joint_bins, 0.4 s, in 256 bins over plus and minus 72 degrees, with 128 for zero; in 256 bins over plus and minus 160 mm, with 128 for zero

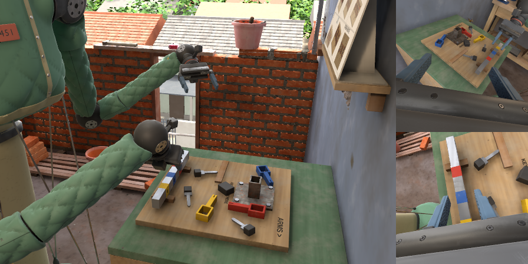R joints 23 19 -51 117 -124 80 -34, 519 148 110, -9 64 -76, 99 14 0, 47. L joints -15 18 47 128 -90 91 -52, 468 504 251, 62 -67 -41, -73 -68 -1, 110. Torso joints 838. Camera 970 -678 652, -36 83 -42, 92 40 1

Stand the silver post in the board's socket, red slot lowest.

128 126 126 127 126 128 128 108 128 128 128 128 128 128 128 255 128
